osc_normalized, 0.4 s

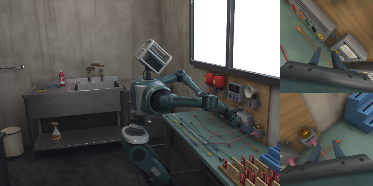R 582 -338 103, 65 -41 -64, -53 -85 0, 40. L 584 56 124, 71 26 -66, 52 -82 23, 36. Base. Camera -355 -1703 717, 18 96 -22, 98 -19 -4

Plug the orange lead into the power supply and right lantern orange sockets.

[-0.020, -0.096, -0.050, -0.011, 0.000, -0.318, 0.28, 0.047, 0.573, -0.106, 0.168, 0.109, 0.324, 0.35, 0.000, 0.000, 0.000]
